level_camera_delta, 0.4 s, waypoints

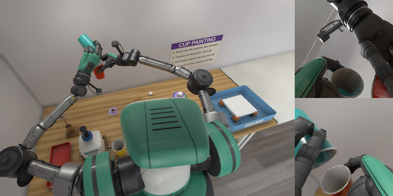R -274 486 704, -83 50 -24, -28 -1 96, 53, tips 16 11 125, 24 81 126, 6 79 125, -10 43 55, -22 42 51. L -279 373 698, -28 -22 93, -79 60 -9, 51, tips 15 -12 124, 24 -78 126, 7 -79 125, -10 -43 56, -22 -42 51. Base. Camera 848, -2 72 69, 100 3 0

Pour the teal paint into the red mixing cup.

R500500500500500500485t501509500i499495499m500496499r500500500l500500500 L502499500502500502486t500490499i500504500m500505499r500500500l500500500 B500500500
